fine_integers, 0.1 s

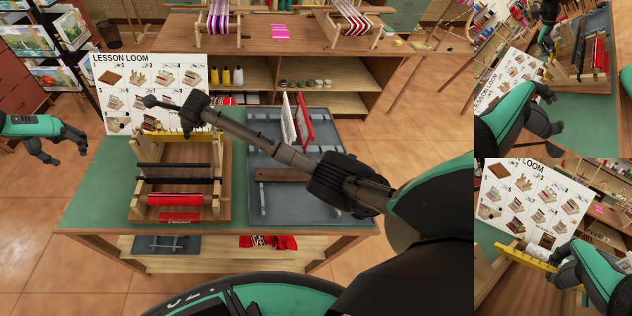R 583 -48 946, 9 24 -97, 93 -36 0, 9, tips 14 34 124, 23 58 125, 6 58 125, -10 43 56, -22 42 51. L 543 256 1007, 0 0 -100, -32 95 0, 44, tips 15 -17 124, 24 -76 125, 6 -77 125, -10 -40 66, -21 -39 60. Base. Head -20 51. Camera 81 -26 1427, 58 -22 -79, -35 -94 1
58253,-4773,94635,-24522,-16827,-3266,921,1440,3366,12433,2327,5774,12520,647,5800,12501,-1013,4252,5614,-2190,4156,5117,54290,25554,100686,5106,-30994,-25,4448,1520,-1700,12397,2375,-7617,12506,602,-7680,12480,-997,-3986,6568,-2147,-3901,6002,0,0,0,-3542,8857

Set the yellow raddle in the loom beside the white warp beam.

58261,-4778,94626,-24563,-16775,-3269,0,1546,4802,12000,2190,5015,12219,609,5045,12190,-1061,4205,5668,-2144,4133,5163,54287,25547,100690,5106,-30996,-26,4477,1533,-1667,12401,2373,-7637,12509,599,-7700,12485,-1000,-3989,6564,-2125,-3901,6020,-1,-8,-1,-3529,8851
